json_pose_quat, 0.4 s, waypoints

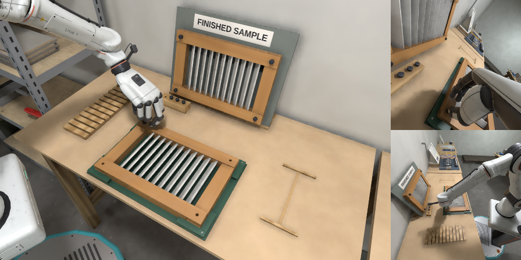R 604 127 70, -10 -2 -100, 42 -91 -2, 21, tips 21 46 176, 34 88 178, 9 88 178, -14 57 94, -30 55 84. Base. Camera 335 -557 736, 40 57 -71, 82 -58 0
{"arm": {"position": [0.604, 0.127, 0.070], "rotation": [0.001, 0.976, 0.214, -0.049], "gripper": 0.021, "thumb": [0.021, 0.046, 0.176], "index": [0.034, 0.088, 0.178], "middle": [0.009, 0.088, 0.178], "ring": [-0.014, 0.057, 0.094], "little": [-0.030, 0.055, 0.084]}, "base": [0.000, 0.000, 0.000]}

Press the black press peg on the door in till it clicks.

{"arm": {"position": [0.602, 0.126, 0.090], "rotation": [0.009, 0.976, 0.213, -0.051], "gripper": 0.023, "thumb": [0.022, 0.044, 0.177], "middle": [0.009, 0.089, 0.178]}}
